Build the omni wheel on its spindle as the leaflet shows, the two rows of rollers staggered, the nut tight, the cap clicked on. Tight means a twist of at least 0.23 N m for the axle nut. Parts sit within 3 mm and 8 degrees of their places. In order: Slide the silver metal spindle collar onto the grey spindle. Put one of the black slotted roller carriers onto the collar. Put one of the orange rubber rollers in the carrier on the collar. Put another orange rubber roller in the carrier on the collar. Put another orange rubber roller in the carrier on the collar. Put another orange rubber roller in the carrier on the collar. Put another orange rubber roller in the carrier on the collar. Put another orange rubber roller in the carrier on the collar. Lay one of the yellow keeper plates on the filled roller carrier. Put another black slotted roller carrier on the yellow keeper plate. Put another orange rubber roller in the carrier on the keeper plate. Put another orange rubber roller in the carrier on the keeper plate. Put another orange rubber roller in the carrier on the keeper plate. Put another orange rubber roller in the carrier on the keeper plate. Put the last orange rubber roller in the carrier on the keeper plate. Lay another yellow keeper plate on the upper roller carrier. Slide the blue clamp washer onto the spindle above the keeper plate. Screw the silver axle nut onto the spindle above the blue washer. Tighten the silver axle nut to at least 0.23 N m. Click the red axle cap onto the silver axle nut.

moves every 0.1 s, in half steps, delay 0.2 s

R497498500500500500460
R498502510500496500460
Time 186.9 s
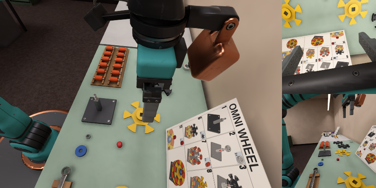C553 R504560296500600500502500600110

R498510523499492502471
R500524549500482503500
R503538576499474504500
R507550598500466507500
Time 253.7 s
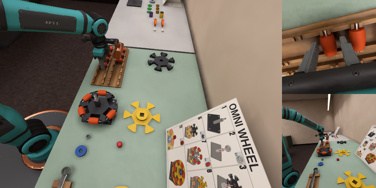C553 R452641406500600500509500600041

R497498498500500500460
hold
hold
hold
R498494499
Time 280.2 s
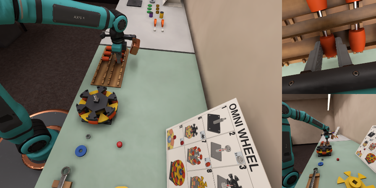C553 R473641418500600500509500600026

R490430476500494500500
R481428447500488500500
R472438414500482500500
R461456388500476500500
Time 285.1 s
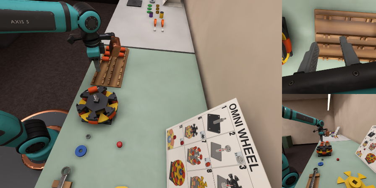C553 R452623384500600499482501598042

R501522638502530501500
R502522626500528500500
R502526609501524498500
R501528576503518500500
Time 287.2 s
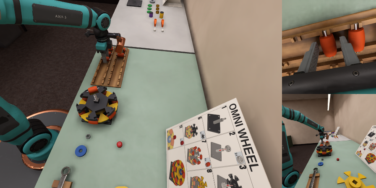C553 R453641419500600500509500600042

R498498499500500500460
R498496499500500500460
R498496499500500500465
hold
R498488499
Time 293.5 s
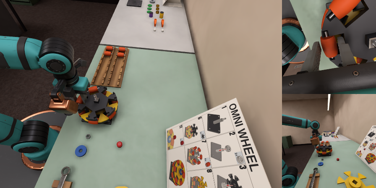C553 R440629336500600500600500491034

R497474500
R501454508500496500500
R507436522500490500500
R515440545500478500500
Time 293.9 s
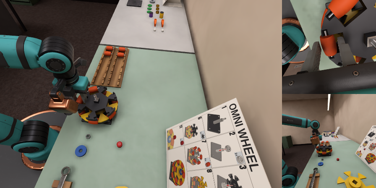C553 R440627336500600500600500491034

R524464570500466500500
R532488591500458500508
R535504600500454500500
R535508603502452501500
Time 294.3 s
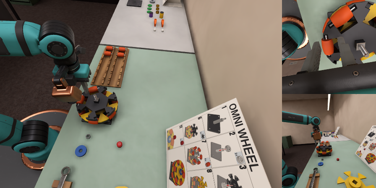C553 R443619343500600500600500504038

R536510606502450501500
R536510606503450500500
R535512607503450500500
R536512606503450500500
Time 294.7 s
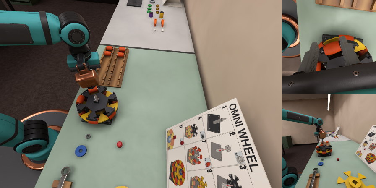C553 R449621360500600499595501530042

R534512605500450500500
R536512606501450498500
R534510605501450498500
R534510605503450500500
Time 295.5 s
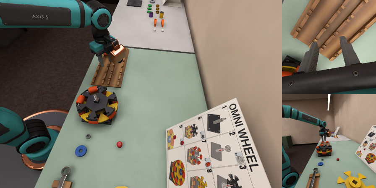C553 R461625393500600499565501576042

R535510603503450500500
R535510603501450498500
R535510603501450498500
R533512599501454498500
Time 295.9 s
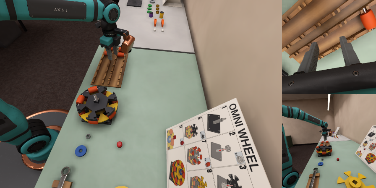C553 R467627410500600500542500591042

R531514592502456501500
R526518572502466501500
R516524548502476501500
R507522525
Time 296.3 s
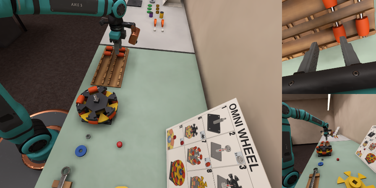C553 R473629426500600499517501599042

R501514508
hold
hold
hold
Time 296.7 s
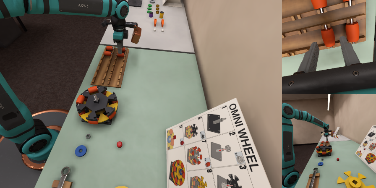C553 R474632431499600500509500600042

R498498499
hold
hold
hold
hold
R498496496
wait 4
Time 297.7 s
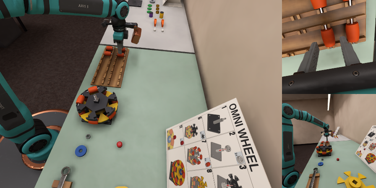C553 R474633430500600500509500600042

R497508498
R497518498
R497532498
R497540498
R497538498
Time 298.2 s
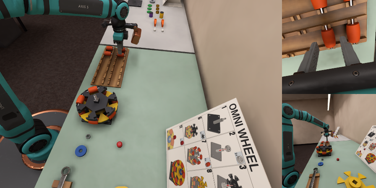C553 R474634430500600500509500600042

R498530499
R498516499
hold
hold
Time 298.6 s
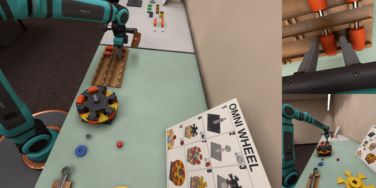C553 R474640430499600500509500600042

hold
R498498499501500498460
R498498499501500498460
R498498499500500500460
R497496498500500500490
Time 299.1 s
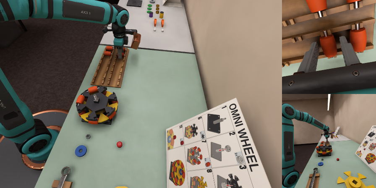C553 R474641430500600500509500600042

R500488497500500500490
R500472497500500500490
R496450488
R490426469500504500500
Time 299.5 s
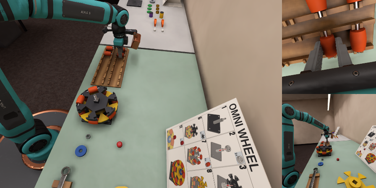C553 R474641430500600500509500600026

R483420437500508500500
R474430404500512500500
R470448379500516500500
R467460365498518499500
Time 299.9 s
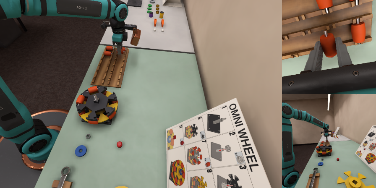C553 R473632426500600500511500599026

R466464359498518499500
R465466358498518499500
R465466358498518499500
R463468357499520502500
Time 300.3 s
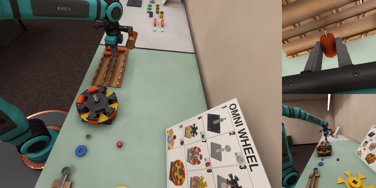C553 R468625407500600501520499598026

R465466358499520502500
R465466358498520499500
R465466358498518499500
R465466358498518499500
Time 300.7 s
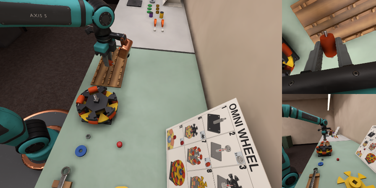C553 R463620384500600501530499595026

R465468358497518500500
R466468357497518500500
R465468358497518500500
R465466358498520499500
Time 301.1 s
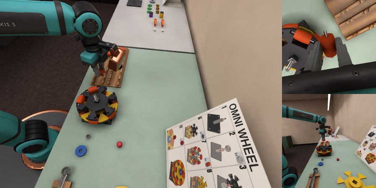C553 R458615362500600501540499592026

R465472358498520499500
R465484358497518500500
R467510372497516500500
R475544400497512500500
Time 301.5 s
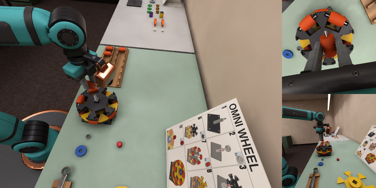C553 R452610339500600501550499587026

R484562433497510500500
R490562462
R495546482
R497524493498500499500
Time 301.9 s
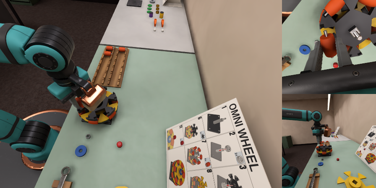C553 R448613323500600501556499583026

hold
hold
hold
hold
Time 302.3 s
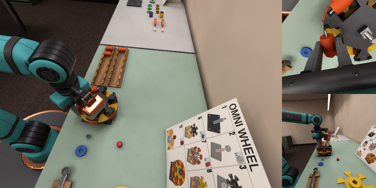C553 R447620319500600500557500582026

hold
R500498500
R500500500
hold
R499500502
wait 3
R500508500
R500518500
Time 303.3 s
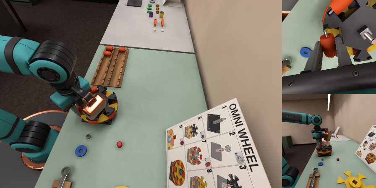C553 R448620320500600500557500582026

R500526500
R497528500
R497526500
R497524500
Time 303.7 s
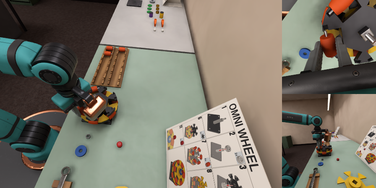C553 R448623320500600500557500582026

R498520499
R500518500
R500512500
hold
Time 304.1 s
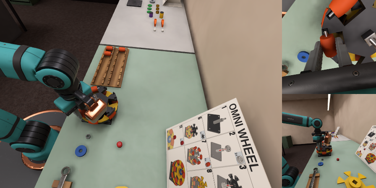C553 R448627320500600500557500582026

R497502500
hold
hold
hold
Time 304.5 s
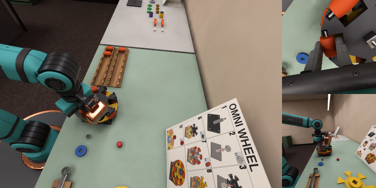C553 R448629320500600500557500582026

R498498499500502500515
R500498500500502500508
hold
hold
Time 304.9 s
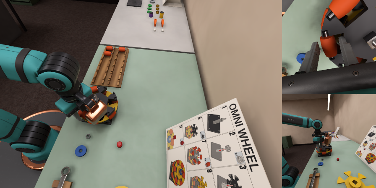C553 R447629320500600500558500582040

R497490500
R497474500
R498450503
R499424509500498500500
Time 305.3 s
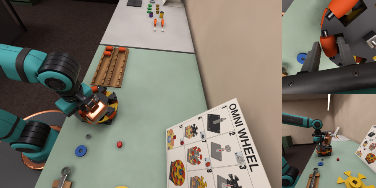C553 R448628320500600500558500581034

R501414533500494500500
R503426568500490500500
R504454603500486500508
R505486626500484500500
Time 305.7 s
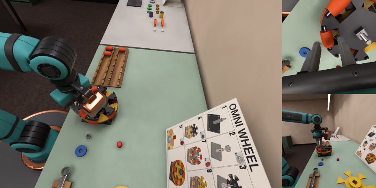C553 R448617322500600500557500582034

R505510635500482500500
R506522638502482501500
R506526641503480500500
R506526641503480500500
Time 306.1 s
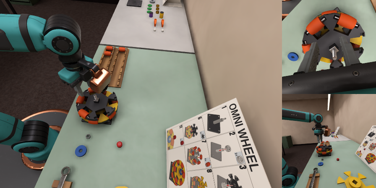C553 R449615341500600499549501587042

R505526643503480500500
R504528642502482501500
R504528642502482501500
R504528642502482501500
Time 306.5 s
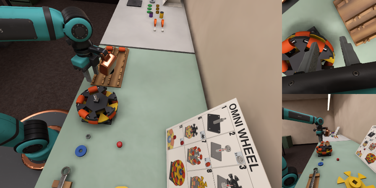C553 R450619364500600499539501592042

R505526643503482500500
R506528641503482500500
R506528641503482500500
R505528640502480501500
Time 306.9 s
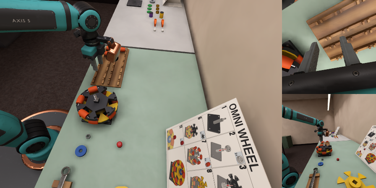C553 R452623386500600499530501595042

R505528640502480501500
R505528640502480501500
R505526635503482500500
R504524623503484500500
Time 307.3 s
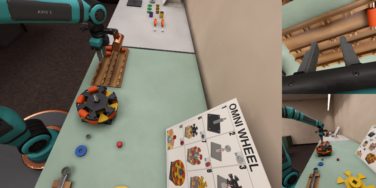C553 R453628408500600499520501598042

R504518603503486500500
R503514576
R500510549502494501500
R500504524
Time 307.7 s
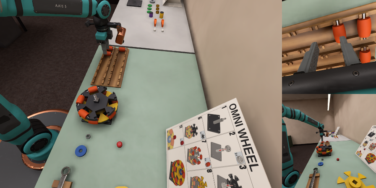C553 R454632428500600499511501599042

hold
hold
hold
hold
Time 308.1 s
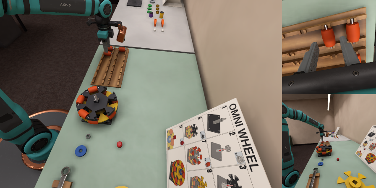C553 R454633432500600500509500600042

hold
hold
R498496496
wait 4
R497508498
R497520498
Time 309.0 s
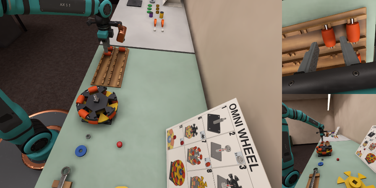C553 R454633432500600500509500600042

R497532498
R498540499
R498536499
R498530499
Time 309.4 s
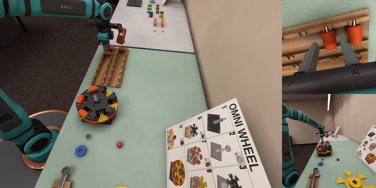C553 R454636432500600500509500600042

hold
hold
hold
R498498499501500498460
